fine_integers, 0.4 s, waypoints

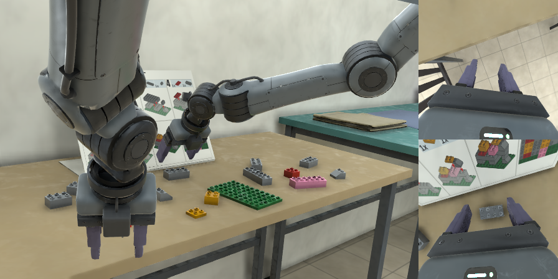R 666 -17 64, 62 -8 -78, -13 -99 0, 80. L 272 372 77, 39 -23 -89, -50 -87 0, 48. Base. Camera -228 649 367, 73 -64 -23, -65 -76 6
66613,-1728,6416,29163,-1886,10268,8000,27154,37171,7699,28404,-7538,6811,4809,0,0,0

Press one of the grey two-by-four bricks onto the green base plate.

66628,-1806,5948,29159,-1889,10264,8000,27145,37170,7604,28408,-7543,6795,4809,1,-4,0
